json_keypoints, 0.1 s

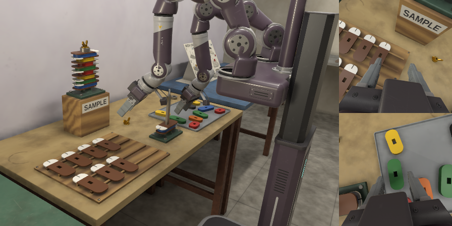R 382 -47 850, 49 -4 -87, -7 -100 1, 57. L 435 308 932, 58 17 -79, 28 -96 0, 65. Base. Camera -276 1169 1347, 48 -80 -35, -84 -53 7
{"right": {"points": [323.8, -42.2, 954.3, 385.1, -8.8, 849.4, 379.8, -85.3, 850.0]}, "left": {"points": [365.3, 288.4, 1027.6, 447.1, 267.7, 932.2, 423.7, 349.2, 932.2]}, "base": [0.0, 0.0, 0.000]}

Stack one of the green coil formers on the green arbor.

{"right": {"points": [323.3, -41.6, 954.4, 384.6, -8.2, 849.5, 379.3, -84.7, 850.1]}, "left": {"points": [377.0, 335.8, 990.1, 450.4, 302.7, 891.4, 439.3, 386.8, 891.4]}}
